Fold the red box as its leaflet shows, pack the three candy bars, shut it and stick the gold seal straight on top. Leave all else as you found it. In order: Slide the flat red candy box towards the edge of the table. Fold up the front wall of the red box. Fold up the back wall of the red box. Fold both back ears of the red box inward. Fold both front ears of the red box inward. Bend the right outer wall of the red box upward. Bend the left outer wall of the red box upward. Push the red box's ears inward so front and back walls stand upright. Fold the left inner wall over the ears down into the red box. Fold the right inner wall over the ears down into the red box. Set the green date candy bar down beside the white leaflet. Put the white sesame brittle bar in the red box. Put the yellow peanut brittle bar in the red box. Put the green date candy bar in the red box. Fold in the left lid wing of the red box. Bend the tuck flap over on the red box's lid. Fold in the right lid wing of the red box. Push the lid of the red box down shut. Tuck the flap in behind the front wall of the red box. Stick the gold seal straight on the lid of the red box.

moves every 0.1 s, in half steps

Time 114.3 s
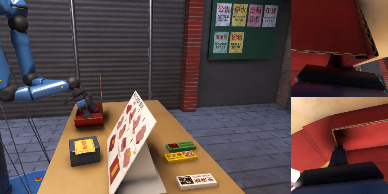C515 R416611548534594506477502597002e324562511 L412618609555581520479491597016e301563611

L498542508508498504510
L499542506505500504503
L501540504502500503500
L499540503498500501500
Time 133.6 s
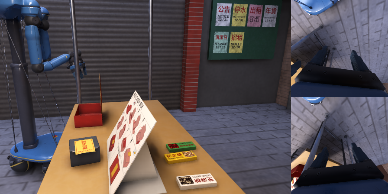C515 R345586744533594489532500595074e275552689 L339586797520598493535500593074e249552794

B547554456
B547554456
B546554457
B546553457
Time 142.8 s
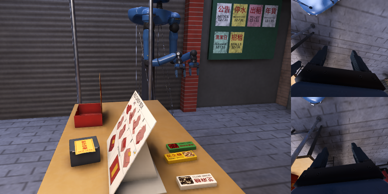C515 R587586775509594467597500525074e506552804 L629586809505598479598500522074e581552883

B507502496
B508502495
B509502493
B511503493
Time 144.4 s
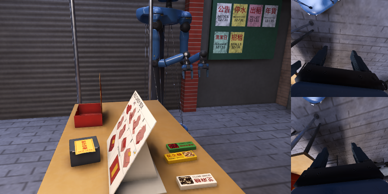C515 R601586752505594466599500513074e523552793 L646586780502598479600500509074e608552861

B526506483
B528507482
B529507481
B530507481
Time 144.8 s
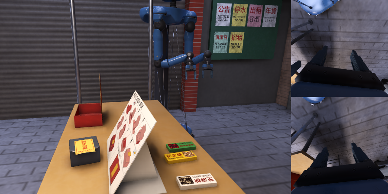C515 R606586742503594466600500507074e531552787 L653586767501598479600500503074e619552850

B530507480
B531507479
B532508479
B534508479
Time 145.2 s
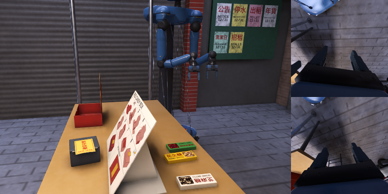C515 R611586730500594466600500500074e538552780 L659586752499598479600500497074e630552838

B535508477
B535508477
B535508477
B537508476
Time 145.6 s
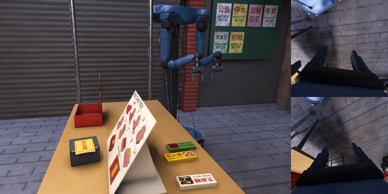C515 R616586716498594466600500493074e547552771 L666586735498598479599500489074e642552822

B538509475
B538509475
B539509475
B540509474
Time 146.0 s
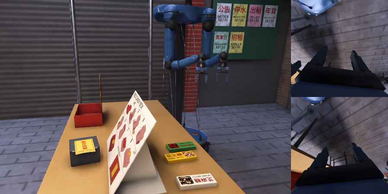C515 R620586701495594466599500485074e555552761 L671586716496598479598500482074e654552805

B540509473
B540509473
B541510473
B542510473
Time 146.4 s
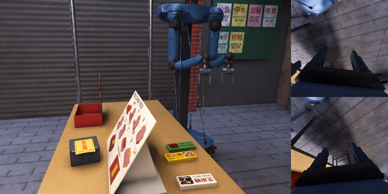C515 R622586684492594466597500477074e563552750 L674586695495598480596500473074e666552785

B543510473
B543510472
B543510472
B543509472
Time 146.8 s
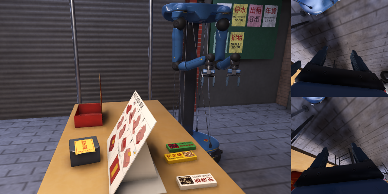C515 R624586667489594467595500469074e571552737 L677586673493598480594500465074e676552763

B544510471
B544510471
B545510471
B545510471
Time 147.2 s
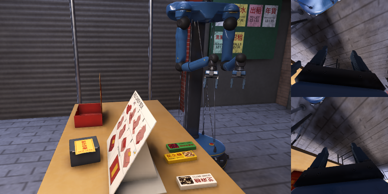C515 R624586648487594468592500460074e577552724 L677586650491598481590500457074e684552740

B545510471
B544510471
B544510471
B545510470
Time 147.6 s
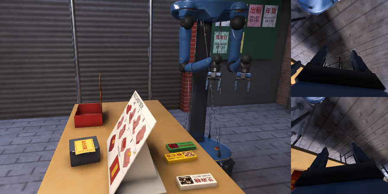C515 R622586630484594470588500452074e582552709 L675586626489598482586500449074e690552716

B545510470
B545510471
B545511471
B545511470
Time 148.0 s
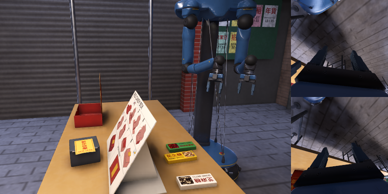C515 R619586612481594471583500444074e586552695 L671586603488598483581500441074e694552691

B544510471
B544510472
B544510471
B544510471
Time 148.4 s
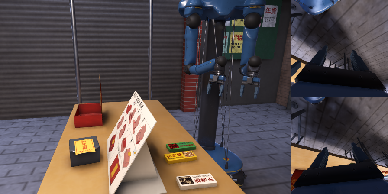C515 R613586595478594473578500437074e589552680 L665586581486598484575500434074e696552667

B544509472
B543510472
B542510472
B542510472
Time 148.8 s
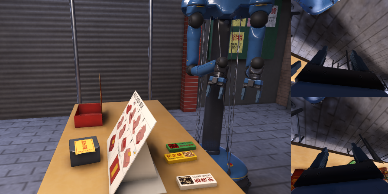C515 R607586578476594475572500430074e590552665 L657586560485598485569500428074e696552643

B542509473
B541509473
B541509473
B541510473
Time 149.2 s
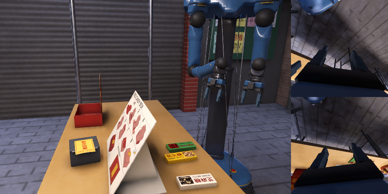C515 R599586563474594477566500425074e589552651 L648586541484598487563500422074e693552620

B540509475
B539509475
B537509475
B537509475
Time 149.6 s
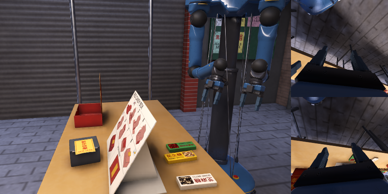C515 R591586549472594479560500420074e588552638 L638586524483598488556500417074e689552598

B537508476
B536508477
B535508477
B534508477
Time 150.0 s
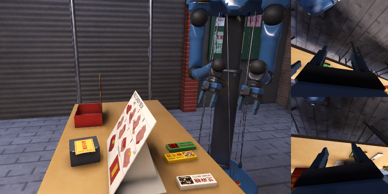C515 R583586537471594481554500416074e586552626 L627586508482598489550500414074e684552579

B534508478
B532508479
B531508480
B530507480
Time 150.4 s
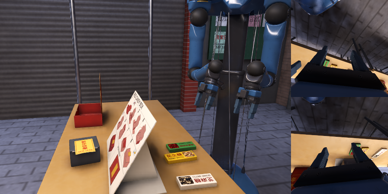C515 R575586527470594483548500412074e584552615 L617586495481598491545500410074e678552562

B530507481
B529507481
B527507482
B526506483
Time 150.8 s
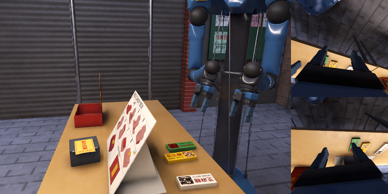C515 R567586518469594485543500410074e581552605 L607586484481598492539500408074e672552547

B525506484
B524506484
B523505485
B522505486
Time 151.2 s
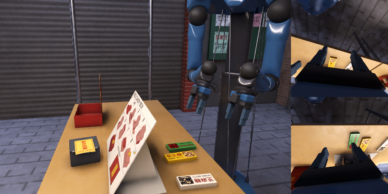C515 R560586512468594487539500408074e578552598 L599586476480598493535500406074e666552534

B521505486
B519505487
B518504488
B517504489
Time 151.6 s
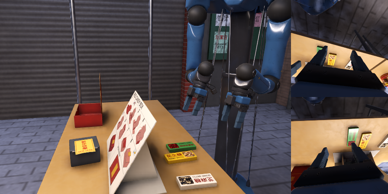C515 R554586506468594488535500406074e575552591 L591586469480598493531500405074e661552525

B516504490
B514504491
B513503491
B512503492
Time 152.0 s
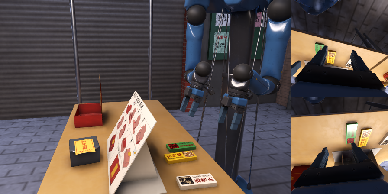C515 R549586503467594489532500405074e573552587 L586586464480598494528500404074e657552518

B511503493
B509502494
B508502495
B507502496
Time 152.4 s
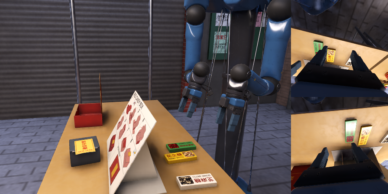C515 R547586500467594489531500405074e572552584 L582586461480598494527500404074e654552513

B505501496
B504501497
hold
hold
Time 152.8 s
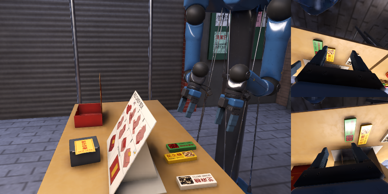C515 R546586500467594490530500405074e571552583 L581586460480598494526500403074e653552511

hold
R501504497 L493502493
R497508492 L482508481499502503500
R496516483500502500500 L470518462
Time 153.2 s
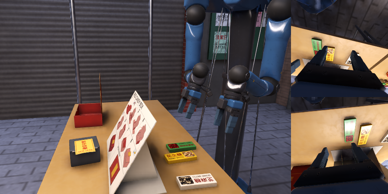C515 R545587499467594490530500405074e571552582 L579587457479598494525500403074e651552510

R494524477 L457524447499504506500
R494530473500504500500 L445530436499506506500
R494534470 L439532428499506506500
R494534470500504500500 L435532425498504508500
